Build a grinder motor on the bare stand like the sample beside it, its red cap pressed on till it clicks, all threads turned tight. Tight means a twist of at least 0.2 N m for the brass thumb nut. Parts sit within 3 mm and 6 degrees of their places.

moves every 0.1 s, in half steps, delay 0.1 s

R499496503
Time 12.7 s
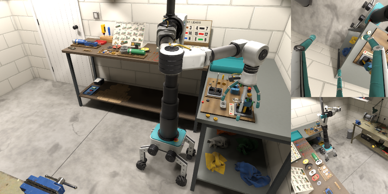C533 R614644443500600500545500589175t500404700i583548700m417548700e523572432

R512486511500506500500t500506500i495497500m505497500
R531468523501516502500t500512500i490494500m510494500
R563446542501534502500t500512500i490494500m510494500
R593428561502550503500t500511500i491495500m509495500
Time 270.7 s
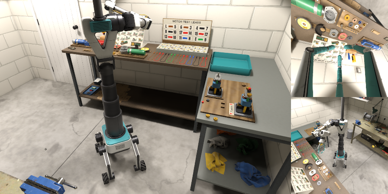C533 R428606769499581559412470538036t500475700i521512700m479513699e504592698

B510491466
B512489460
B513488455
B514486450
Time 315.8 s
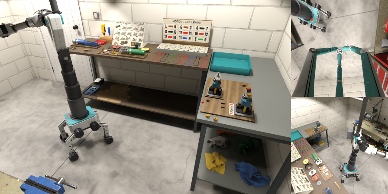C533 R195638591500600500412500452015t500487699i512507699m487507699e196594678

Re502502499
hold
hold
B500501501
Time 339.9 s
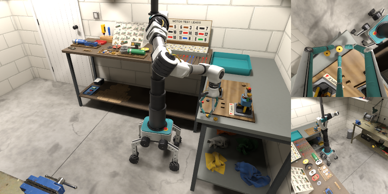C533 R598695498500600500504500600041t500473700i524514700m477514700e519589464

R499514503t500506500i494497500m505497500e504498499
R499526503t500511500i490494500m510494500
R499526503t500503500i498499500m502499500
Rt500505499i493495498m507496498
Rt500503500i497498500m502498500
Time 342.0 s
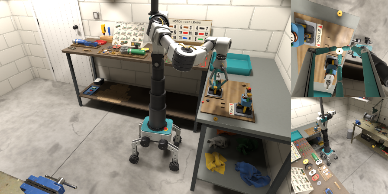C533 R615657530500600500412500547019t500483698i514508699m486509699e547584468

R552444612501392502500
R553476611500392500500
R551500608500394500500
R542520594500408500500i489492495m511492495
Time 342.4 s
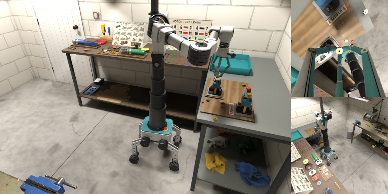C533 R624650549500600500401500484019t500483698i514508699m486509699e567583478

R533528572500430500500
R518524543502458499500
R509512521
hold
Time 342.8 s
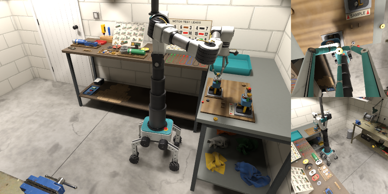C533 R629655558499600500411499454019t500483698i514508698m486508698e575586484

hold
hold
hold
R497500502
R497504502
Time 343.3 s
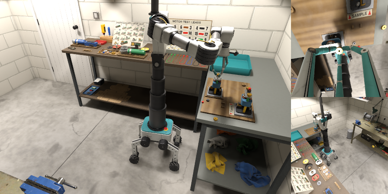C533 R629655558500600501411500454019t500483698i514508698m486508698e575586484

R497506502
R498508501
R498508501
R499510503
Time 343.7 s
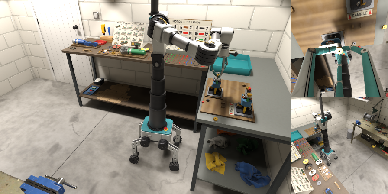C533 R628656558500600501411500454019t500483698i514508698m486508698e575587484

R498510504
R498510504
R498510504
R499508503
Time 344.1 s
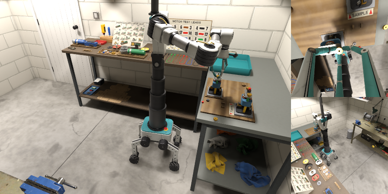C533 R628659558500600501411500454019t500483698i514508698m486508698e574588484

R499506503
hold
R499498503
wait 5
R498498504500504500500
R498498501508522497500
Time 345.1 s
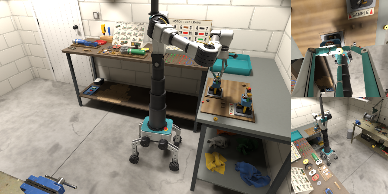C533 R628659558500600501411500454019t500483698i514508698m486508698e574588484

R497496499517548494500
R496496498524576494500t500508498i489491496m510490496
R495498496529596498500
R498498497532614505500
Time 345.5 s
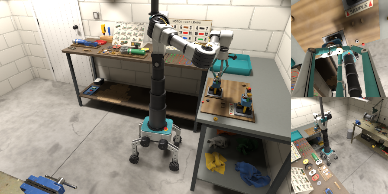C533 R628659558504599510402506482020t500483699i515507698m487509698e567591479

R498498497534624511500t500509497i488494496
R499498498528632517500
R500498500521634525500e470510486
R499498503517634530500
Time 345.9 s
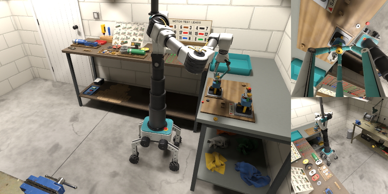C533 R628659558509597523415496552020t500483699i514508698m486508699e559594475

R499498503515634533500
R499498503515634533500
R499498503515636533500
R499498503515636533500t500508498m511489494
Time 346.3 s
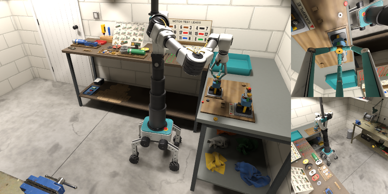C533 R628659558509597524479478595020t500483698i514508699m486509699e558596475

R498500504515634533500e493508500
R498500504515634533500
R498500504515634533500
R497500502515634533500
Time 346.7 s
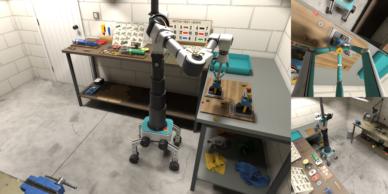C533 R629659558510597524557475578020t500483698i514508699m487508698e558598476

R497500502515634533500
R498500504515634533500
R496500505515636533500i487492495m509490496e490510499
R496500505515636533500
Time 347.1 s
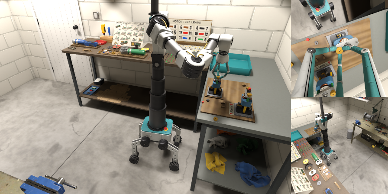C533 R629659558510596524598487512020t500483698i515508699m487508697e557601476

R496498505515634533500
R496498505515634533500
R497498507515634533500
R497500507515634533500m507490497
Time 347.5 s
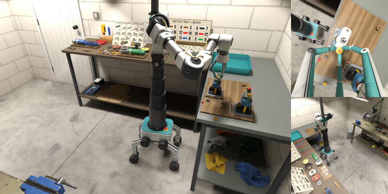C533 R629659557510596524578508438019t500482699i514508699m488508697e557603477

R497500507514634532500e494512502
R497500507515634533500
R497498507514628532500
R498500508510592522500t500510497i489493496
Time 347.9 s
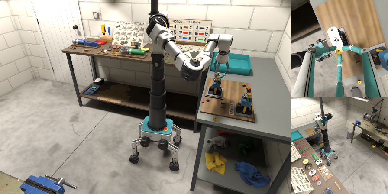C533 R629659557510597524509523403019t500482699i514507698m487508697e556605478

hold
R500500507502516503500
hold
hold
